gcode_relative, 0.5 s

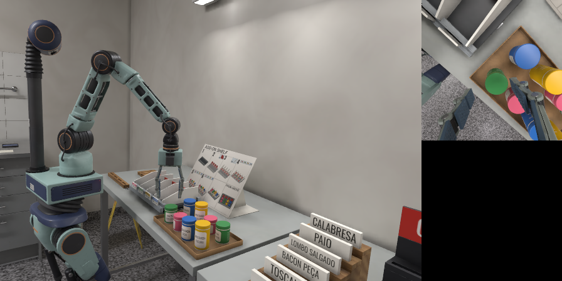R 261 -350 989, 0 1 -100, 74 -68 0, 74. Base. Camera -477 -1231 1382, 74 66 -14, 67 -74 5

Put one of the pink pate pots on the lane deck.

G91 G1 X-20.0 Y-88.0 Z-2.3 A0.0 B0.1 C-7.1 S74.0
